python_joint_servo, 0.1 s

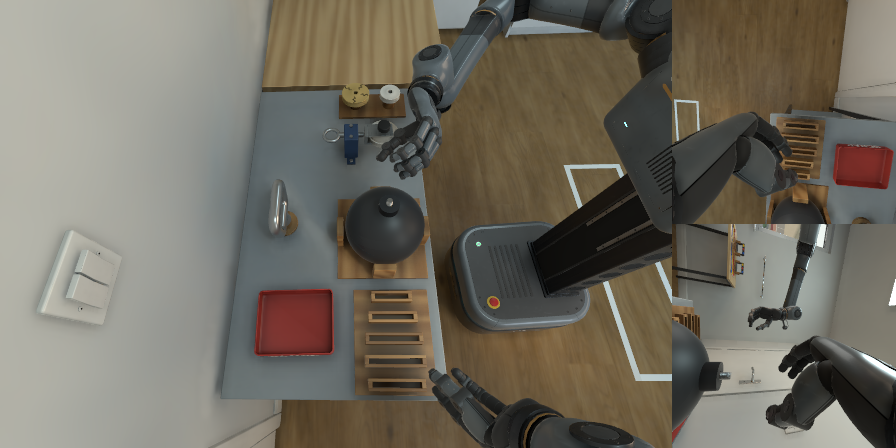R joints 45 64 -55 111 6 15 12, 600 -10 268, 77 55 -32, -37 80 48, 51, tips 17 14 124, 27 81 125, 6 82 125, -16 81 121. L joints 109 98 -117 88 -54 69 -52, 575 359 234, 51 -65 -56, 36 -43 83, 20, tips 17 -29 124, 25 -65 125, 6 -65 124, -14 -65 121. Torso joints 569. Camera 707 340 774, 1 -42 -91, -100 6 -4
right.servo_j([0.792, 1.113, -0.960, 1.936, 0.109, 0.262, 0.202])
right.gripper.move(0.051)
right.move_thumb(0.017, 0.014, 0.124)
right.move_index(0.027, 0.081, 0.125)
right.move_middle(0.006, 0.082, 0.125)
right.move_ring(-0.016, 0.081, 0.121)
left.servo_j([1.898, 1.707, -2.048, 1.531, -0.935, 1.197, -0.912])
left.gripper.move(0.020)
left.move_thumb(0.017, -0.029, 0.124)
left.move_index(0.025, -0.065, 0.125)
left.move_middle(0.006, -0.065, 0.124)
left.move_ring(-0.014, -0.065, 0.121)
torso.move(0.569)

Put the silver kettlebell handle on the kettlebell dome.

right.servo_j([0.483, 0.838, -0.652, 1.942, 0.115, 0.212, 0.005])
right.gripper.move(0.043)
right.move_thumb(0.018, 0.023, 0.123)
right.move_index(0.026, 0.074, 0.124)
right.move_middle(0.006, 0.078, 0.124)
right.move_ring(-0.016, 0.078, 0.121)
left.servo_j([1.898, 1.707, -2.049, 1.530, -0.934, 1.196, -0.912])
left.move_middle(0.006, -0.065, 0.125)
left.move_ring(-0.014, -0.066, 0.121)
